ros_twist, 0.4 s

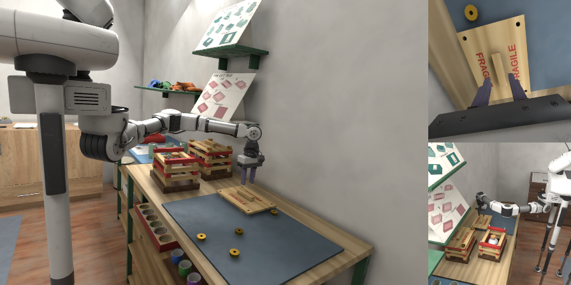R 825 -14 105, 0 0 -100, -100 0 0, 38. Base. Camera 116 -753 490, 55 80 -21, 83 -55 9

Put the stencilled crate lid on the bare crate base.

twist: {linear: {x: -0.001, y: 0.001, z: -0.021}, angular: {x: 0.00, y: 0.00, z: 0.00}}
gripper: {position: 0.038}
cmd_vel: {linear: {x: 0.000, y: 0.000}, angular: {z: 0.000}}
